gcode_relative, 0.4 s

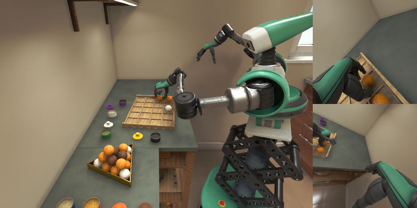R 421 -209 250, 0 0 -100, 100 0 0, 96, tips 15 -12 123, 21 106 124, 4 106 125, -13 107 122, -28 104 102. L 614 83 45, 14 3 -99, -97 -22 -14, 27, tips 16 -18 124, 15 -76 125, 7 -43 74, -10 -40 66, -21 -39 60. Camera 70 963 544, 48 -74 -47, -84 -54 -1

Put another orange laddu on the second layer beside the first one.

T2 G91 G1 X-0.1 Y-0.2 Z-2.3 A0.0 B0.0 C0.0 S19.7
T2 M100 (thumb) -0.8 -3.7 0.1
T2 M100 (index) -1.0 5.1 0.0
